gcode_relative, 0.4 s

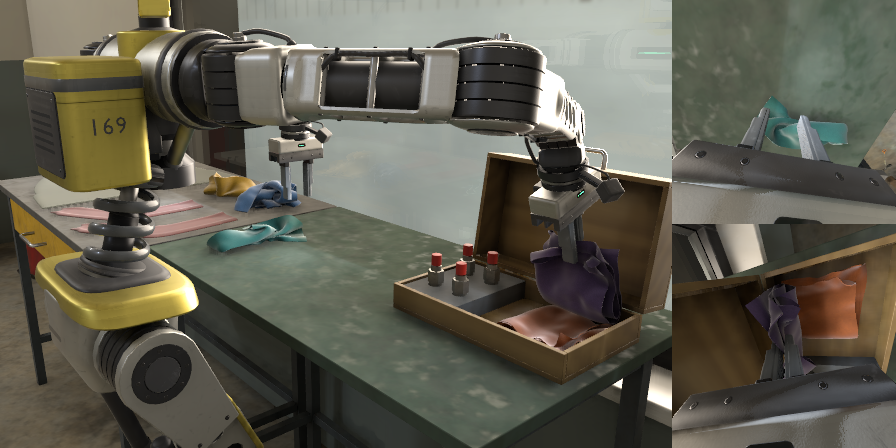R 504 -396 891, 32 0 -95, -95 1 -32, 5. L 436 232 882, 0 0 -100, -100 7 0, 40. Base. Camera -343 -896 1207, 59 76 -28, 78 -62 -1

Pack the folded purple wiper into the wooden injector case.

T1 G91 G1 X-17.4 Y0.2 Z-22.7 A0.0 B-0.5 C0.1 S3.6
